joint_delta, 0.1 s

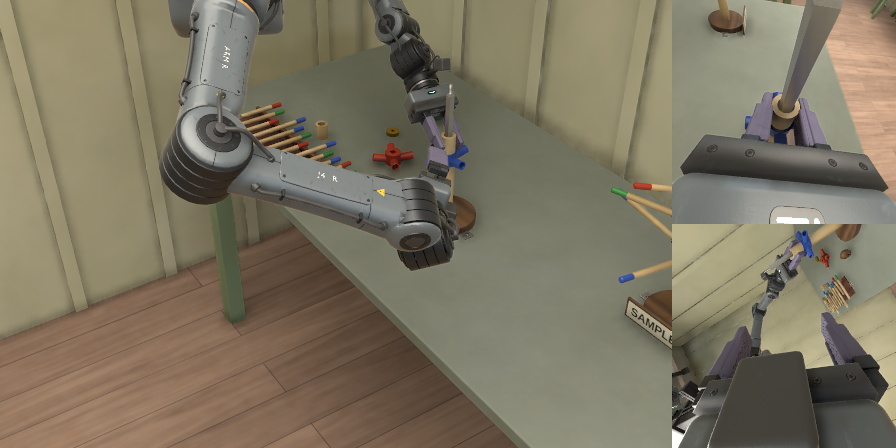R joints -35 72 7 105 -47 57 126, 309 -307 331, 11 98 -18, -33 -13 -93, 94. L joints 50 50 -105 106 4 -1 -132, 394 42 187, 30 -81 -50, -94 -35 0, 30. Torso joints 538. Base. Camera 167 -1527 1156, 0 80 -59, 100 -2 -3

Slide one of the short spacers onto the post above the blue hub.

R499500501500500500500500 L501502500501499501500516
